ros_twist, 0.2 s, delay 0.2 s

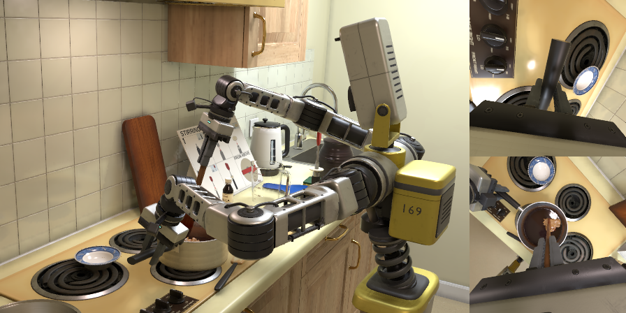R 481 167 286, 23 21 -95, 86 -50 10, 9. L 466 402 93, 42 4 -91, 90 5 42, 23. Base. Camera -375 1341 673, 52 -81 -25, -83 -55 4

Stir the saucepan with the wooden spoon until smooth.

right_twist: {linear: {x: 0.001, y: -0.001, z: 0.000}, angular: {x: 0.00, y: 0.00, z: 0.00}}
right_gripper: {position: 0.000}
left_twist: {linear: {x: 0.000, y: 0.000, z: 0.000}, angular: {x: 0.00, y: 0.00, z: 0.00}}
left_gripper: {position: 0.017}
cmd_vel: {linear: {x: 0.000, y: 0.000}, angular: {z: 0.00}}
